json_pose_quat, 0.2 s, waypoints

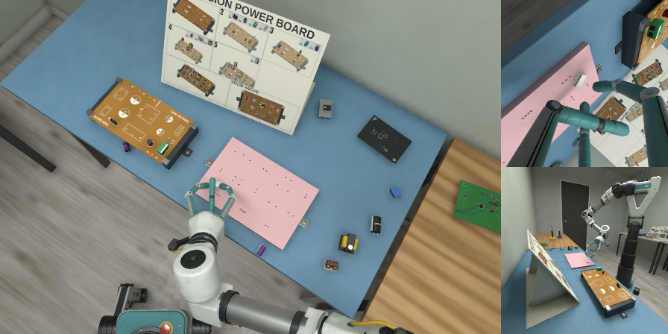R 434 -226 58, 75 -5 -66, 66 -3 75, 50, tips 0 54 154, 17 10 199, -17 10 200. Base. Camera 160 -290 983, 34 -3 -94, -1 -100 3
{"arm": {"position": [0.434, -0.226, 0.058], "rotation": [0.302, 0.661, 0.627, 0.280], "gripper": 0.050, "thumb": [0.000, 0.054, 0.154], "index": [0.017, 0.010, 0.199], "middle": [-0.017, 0.010, 0.200]}, "base": [0.000, 0.000, 0.000]}

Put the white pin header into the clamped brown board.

{"arm": {"position": [0.433, -0.224, 0.054], "rotation": [0.300, 0.644, 0.639, 0.294], "index": [0.016, 0.010, 0.199], "middle": [-0.017, 0.010, 0.199]}}
